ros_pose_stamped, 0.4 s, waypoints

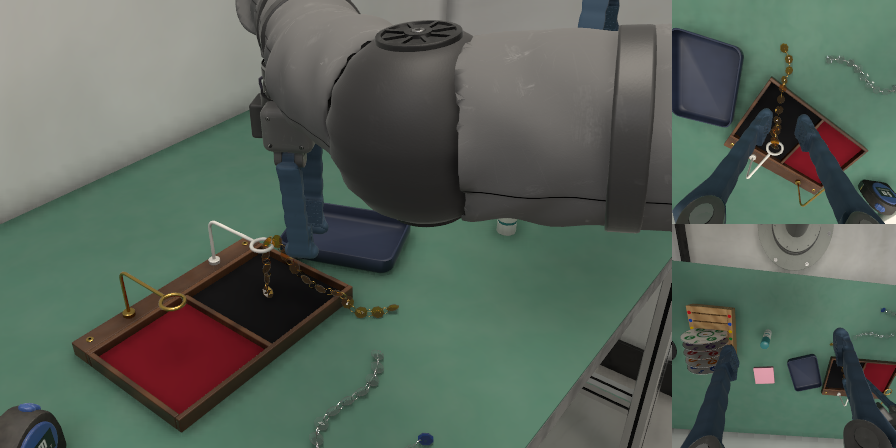R 400 -115 1081, 0 0 -100, -9 100 0, 124. L 627 84 907, -1 0 -100, -30 95 0, 32. Camera 263 640 1339, 43 -73 -54, -87 -49 -3
right_pose: {position: {x: 0.3997, y: -0.1152, z: 1.0814}, orientation: {x: 0.044, y: -0.999, z: 0.000, w: 0.000}}
right_gripper: {position: 0.1240}
left_pose: {position: {x: 0.6273, y: 0.0838, z: 0.9066}, orientation: {x: 0.151, y: -0.988, z: -0.001, w: 0.006}}
left_gripper: {position: 0.0316}

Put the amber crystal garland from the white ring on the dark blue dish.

right_pose: {position: {x: 0.3995, y: -0.1153, z: 1.0815}, orientation: {x: 0.044, y: -0.999, z: -0.001, w: 0.000}}
left_pose: {position: {x: 0.6370, y: 0.0787, z: 0.8466}, orientation: {x: 0.156, y: -0.988, z: 0.001, w: 0.000}}
